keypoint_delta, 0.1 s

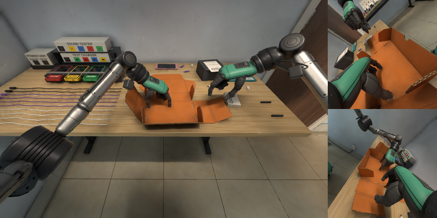R 204 298 374, -21 98 2, -97 -21 14, 31, tips 15 15 124, 15 78 125, 6 44 74, -10 40 66, -21 39 60. L -19 380 407, 2 100 1, -100 2 -4, 54, tips 15 1 125, 15 -90 127, 6 -45 63, -10 -43 56, -22 -42 51. Base. Head 0 31. Camera 1197, 0 71 71, 100 0 0

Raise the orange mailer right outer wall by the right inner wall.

R543529509503500499503501500t500500500i500500500m500500500r500500500l500500499 L506515502504497497473503496t500492500i501504500m500500502r500501501l501500500 B500500500
